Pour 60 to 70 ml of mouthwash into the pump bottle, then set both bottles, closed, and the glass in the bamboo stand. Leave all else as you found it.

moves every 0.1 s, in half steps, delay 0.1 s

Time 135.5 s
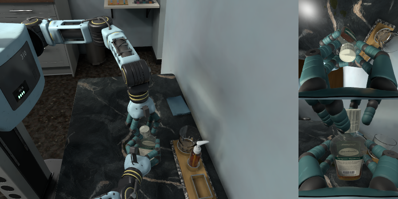C541 R500652360530516594595484472065t519461631i519542631m481542631r481461631e431599274 L498635363514599489583494555031t518524631i519476631m481476631r481524631e456579437

R496498504504526496500 L498498502480362516500
R496498504504528496500 L498498502480364516500
R494500504504528496500 L498498502480364516500e500500498
R494500502504530496500 L498498502482362516500
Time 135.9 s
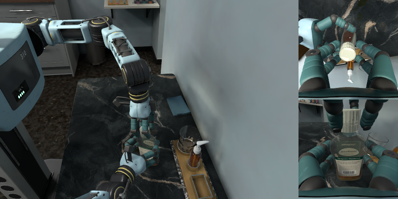C541 R500651360545514588589483457065t519461631i519542631m481542631r481461631e425603271 L498635363513598489514509599031t518524631i519476631m481476631r481524631e456578437

R494498504506530496500 L498498502482362516500
R494498504506532496500 L498498502482362514500e500498494
R494498504504532496500 L498500502480362514500
R494500506504532496500e436584516 L498498502480362514500e500492500
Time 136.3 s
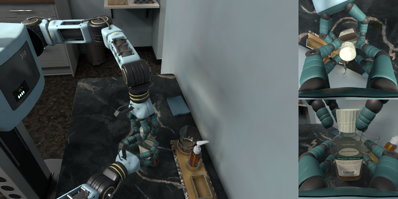C541 R500651360562510578578483440065t519461631i519542631m481542631r481461631e417612269 L498635362513599489434517573031t518524631i519476631m481476631r481524631e456578437

R494500504504530496500 L498498502480362514500
R494500504504530496500e418602546 L498498502480362516500
R494498500504530496500e426590550 L496500502480364516500
R496498500506528496500 L496500502480364516500
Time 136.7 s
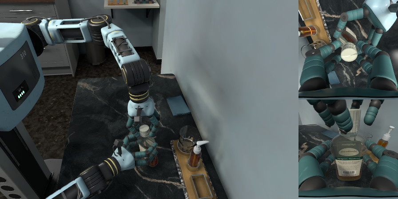C541 R500652361575507566566483427065t519461631i519542631m481542631r481461631e405627273 L498635362513598489401513496031t518524631i519476631m481476631r481524631e455577437

R496498502504526496500 L498498502482362516500e498496498
R498500504504522498500 L498498502482362516500
R498500504502518498500 L498498502482362514500
R498500504502516498500 L498500502482366514500e498494500
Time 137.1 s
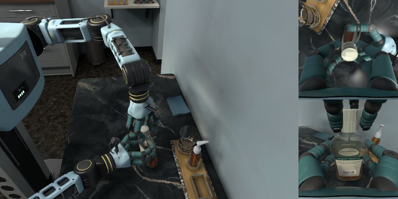C541 R500652360584504554554484418065t519461631i519542631m481542631r481461631e400634278 L498635362513599489437499422031t518524631i519476631m481476631r481524631e455577437

L498498502484378512500
R496500504500508500500 L498498502486400510500
R498498502500504500500 L498498502490436506500
R498498502
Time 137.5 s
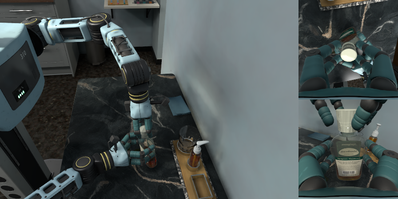C541 R499652360587504549549484414065t519461631i519542631m481542631r481461631e400635279 L498635362514598489504488401031t518524631i519476631m481476631r481524631e455576437

hold
hold
L496498502500500500500
hold
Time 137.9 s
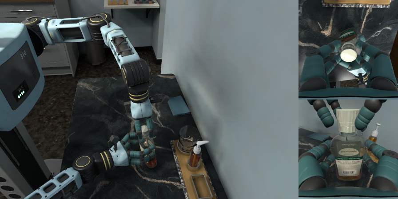C541 R500652361588504548548484414065t519461631i519542631m481542631r481461631e400635279 L498635362514598489511487401031t518524631i519476631m481476631r481524631e455576437

hold
Rt500523496i501462490m501462490r501536491 Lt500494500i500505500m500505500r500495500
Ri501463491m501463491r501535492 L496496500502500500500
Lt500494500i500505500m500505500r500495500
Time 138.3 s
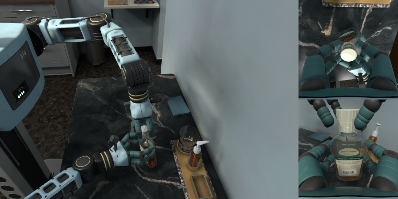C541 R500652361587504548548484414065t519461631i519542631m481542631r481461631e400635279 L498635363514598489511487401027t518521631i519478631m481478631r481522631e455576437

Rt500522497i501464491m501464491r501534492 Lt500494500i500505500m500505500r500495500
L498498502t500494500i500505500m500505500r500495500
Lt500494500i500505500m500505500r500495500
Lt500495500i500505500m500505500r500495500
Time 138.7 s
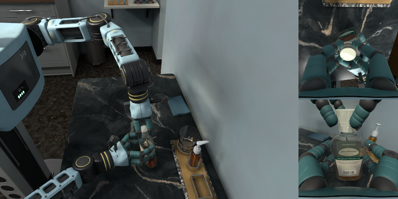C541 R500652361587504548548484414065t519460631i519541631m481542631r481461631e400635279 L498634362514599490511488401014t518514632i519484631m481483631r481516631e455576436

L498498502500504500500t500500499i500505500m500500499r500495500
R498498500500498500500i501464492m501464492r501534492 L498498502502526498500t500494497i500507497m500508497r500493497
R498498500500496500500 L498498502506554494500t500486493i500518491m500520491r500482491
R498498500500492500500 L498500504512588490500t500479490i500528484m500530484r500472484e500500500
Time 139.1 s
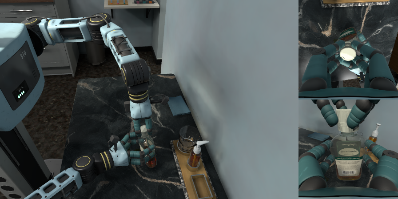C541 R500652360587504549549484414065t519460631i519541631m481542631r481460631e400635279 L498634362513599489502489401010t519512631i519486631m481485631r481514631e455576436

R500498500498488500500 L498498504516614486500t500480490i500529483m500530483r500470483
R500498500498484500500i501465492m501464492r501533492 L498498502518628486500r500471483
R500498500498482502500i501465492m501464492r501533492 L498498502520634484500e500502498
R498496502498478502500i501465492m501464492r501533492 L498498502520636484500
